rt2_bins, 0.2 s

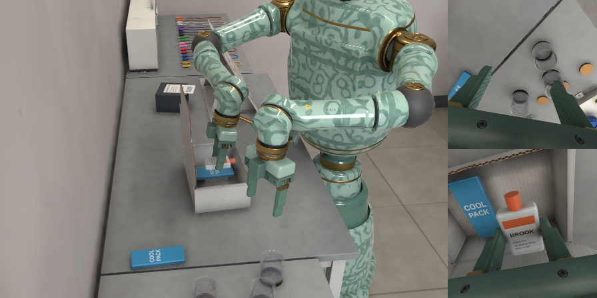R 514 -8 118, 16 -8 -98, 43 90 0, 45. L 594 281 190, 8 -1 -100, 0 100 -1, 80. Base. Camera 1199 938 856, -51 -69 -51, -80 60 1

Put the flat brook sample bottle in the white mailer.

0 128 128 128 128 128 128 161 128 128 128 128 128 128 70 128 128 128
